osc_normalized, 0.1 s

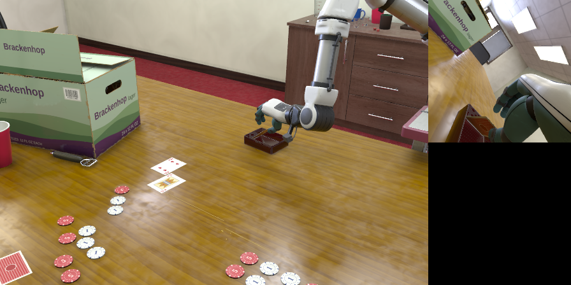R 525 -622 71, -38 -51 -77, -3 -83 56, 26, tips 15 26 124, 23 68 125, 6 67 125, -10 40 66. Camera 1615 64 637, -69 -57 -44, -63 78 -1

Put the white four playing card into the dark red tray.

[0.000, 0.006, 0.000, 0.000, 0.000, 0.000, 0.45, 0.000, 0.000, 0.000, 0.001, -0.007, 0.001, 0.000, 0.000, 0.000, 0.000, 0.000, 0.000]
